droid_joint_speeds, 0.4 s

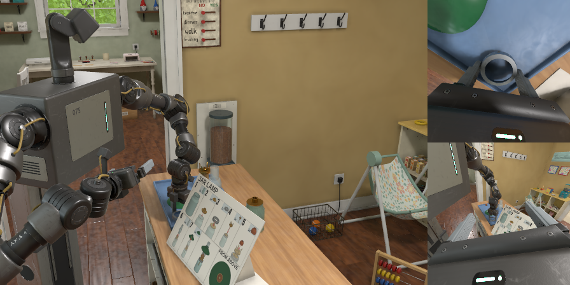R joints 28 50 -26 143 -42 19 -124, 315 -86 1241, -11 99 -7, 94 13 31, 110. L joints 16 70 -69 117 -48 -39 3, 222 420 810, 0 0 -100, 92 -40 0, 73. Torso joints 878. Camera 909 -1031 1712, -33 88 -34, 94 34 -1

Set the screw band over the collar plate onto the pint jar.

[0.01, -0.01, 0.00, -0.01, 0.00, 0.00, 0.00, 0.00, 0.40, 0.09, 0.19, 0.21, -0.71, 0.26, 1.16, 0.42, -0.001]
